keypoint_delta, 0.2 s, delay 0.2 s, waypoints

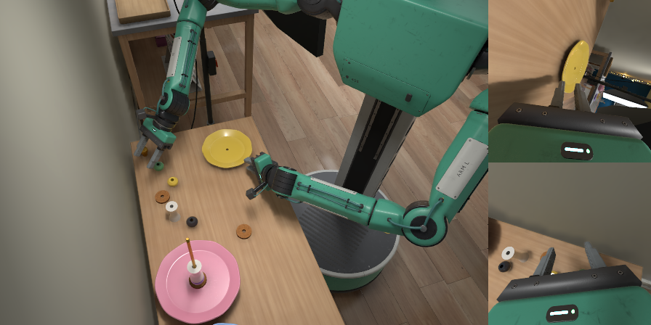R -315 934 733, -51 70 -50, -71 -1 70, 60. L 23 985 752, -49 51 70, -30 -86 42, 20. Base. Camera 1051, 0 79 61, 100 -1 0

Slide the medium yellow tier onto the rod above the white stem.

R500500501502499499501499498 L493510511499499499499499499 B500500500
